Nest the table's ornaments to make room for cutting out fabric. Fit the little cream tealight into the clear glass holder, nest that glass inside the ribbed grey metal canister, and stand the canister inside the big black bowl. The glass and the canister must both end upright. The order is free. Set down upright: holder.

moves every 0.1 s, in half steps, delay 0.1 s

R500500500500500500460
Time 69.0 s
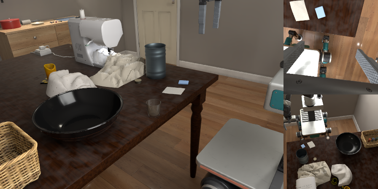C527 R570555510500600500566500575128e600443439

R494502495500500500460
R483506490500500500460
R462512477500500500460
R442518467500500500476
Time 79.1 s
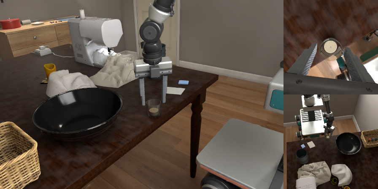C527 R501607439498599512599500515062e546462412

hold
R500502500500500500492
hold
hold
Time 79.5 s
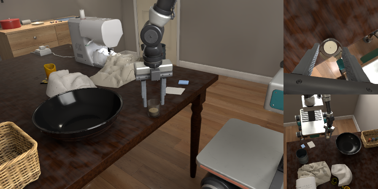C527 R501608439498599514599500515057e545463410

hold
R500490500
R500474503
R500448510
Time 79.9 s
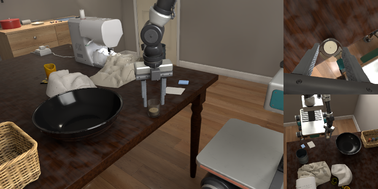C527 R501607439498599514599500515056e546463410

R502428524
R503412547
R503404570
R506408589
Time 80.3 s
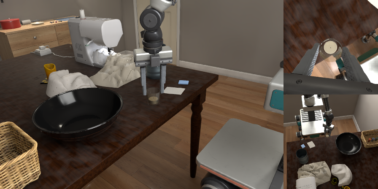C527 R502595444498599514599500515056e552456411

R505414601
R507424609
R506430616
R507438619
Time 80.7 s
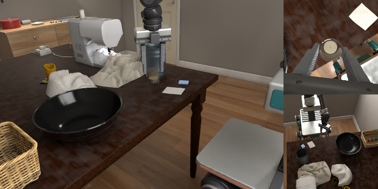C527 R503580462498599513599500515056e560451418

R507442622
R506448624
R506452626
R508456628
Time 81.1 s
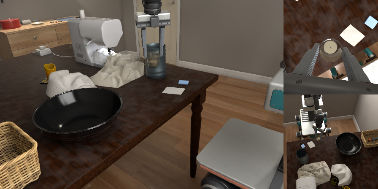C527 R504570483498599513599500515056e564452426

R508458628
R508460628
R507464629
R507468632
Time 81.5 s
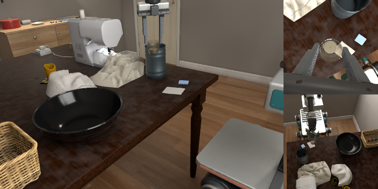C527 R506563505498599513599500515056e564457436

R507472632
R507476632
R507482629
R507490619
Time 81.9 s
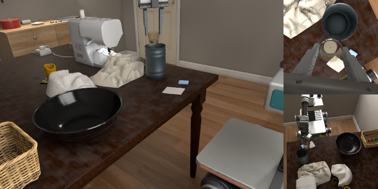C527 R508558528498599513599500515056e563467449

R506498604
R504506575
R502512548
R499510524
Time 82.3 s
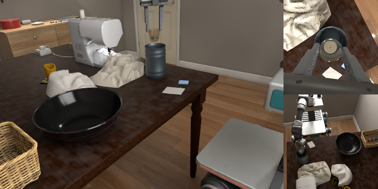C527 R509558544498599513599500515056e561485462

hold
hold
hold
R500512500
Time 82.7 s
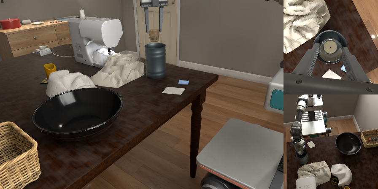C527 R509560546498599513599500515056e561490465

R500528500
R501554498
R501576498
R501598498
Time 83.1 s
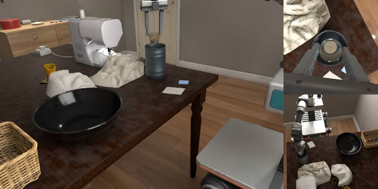C527 R509565546498599513599500515056e561490465

R500610500
R500616500
R500614500
R501612498
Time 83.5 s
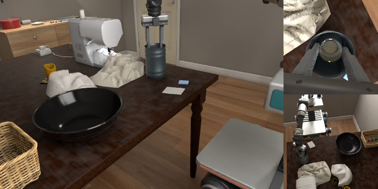C527 R509584546498599513599500515056e560495466

R500606500
R500590500
R500570500
R500546500
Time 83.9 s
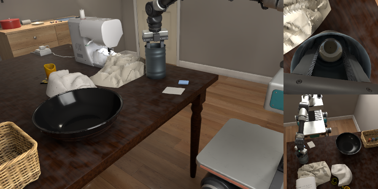C527 R509602546498599513599500515056e558503467

R500528500
R499514502
R500506500500500500510
R500502500500500500505
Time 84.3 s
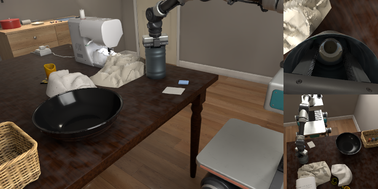C527 R509607546498599514599500515060e558507468

hold
hold
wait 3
R500488500
R500474500
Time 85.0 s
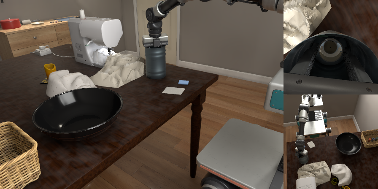C527 R509607546498599514599500515061e558508468

R500448500
R500426500
R500400500
R501386498
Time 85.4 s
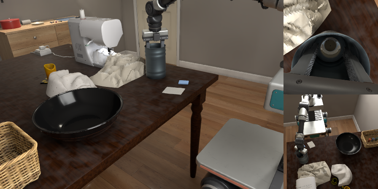C527 R509598546498599514599500515061e558503467

R500386500
R500398500
R500422500
R500446500500500500540
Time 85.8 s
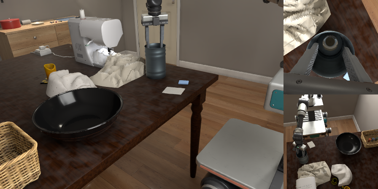C527 R509579546498599514599500515061e560494465

R500470500500500500540
R501486498500500500540
R500496500500500500540
R500500500500500500523
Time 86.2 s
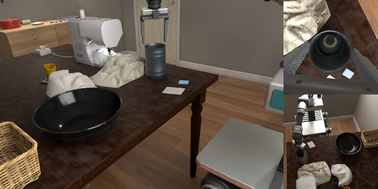C527 R509573546498599514599500515115e560491465

hold
hold
hold
R503508490
R503520482
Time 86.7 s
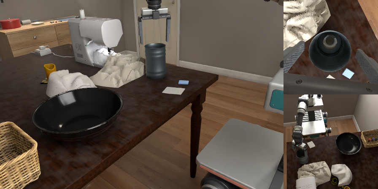C527 R509574546498599514599500515128e561491465

R503544482
R500562490
R501568496
R501556498
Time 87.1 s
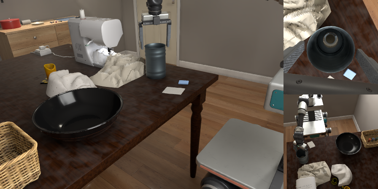C527 R509581543498599514599500515128e560489463

R500534500
hold
R500504500
R500498500500500500491
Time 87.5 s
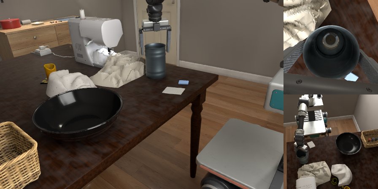C527 R509587543498599514599500515128e559492464

hold
R500500500500500500491
hold
R500500500500500500491
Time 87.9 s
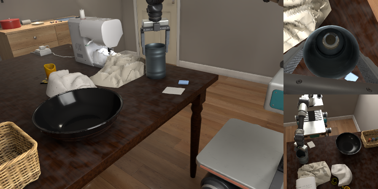C527 R509587543498599514599500515113e559492464

hold
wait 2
R500488500500500500491
R500476497
R491458486
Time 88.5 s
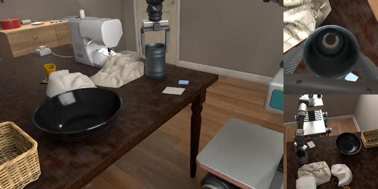C527 R509587543498599514599500515112e559492464

R481448471
R465440447500498500500
R453438426500496500500
R441442405500490500500
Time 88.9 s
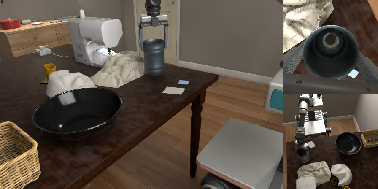C527 R507579539498599514599500516112e559486461

R435448395500486500500
R430454389500482500500
R428458385500480500500
R426464384500478500500
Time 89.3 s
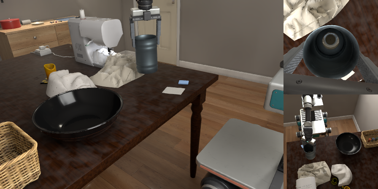C527 R496570522497599514597500523112e556476450

R428466382500476500500
R428470382498474499500
R428472382500472500500
R426474384500472500500
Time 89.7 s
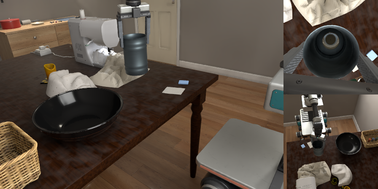C527 R483564502495599513593500536112e552469440

R425474383499472502500
R425476383499472502500
R425478383499470502500
R426480381500470500500
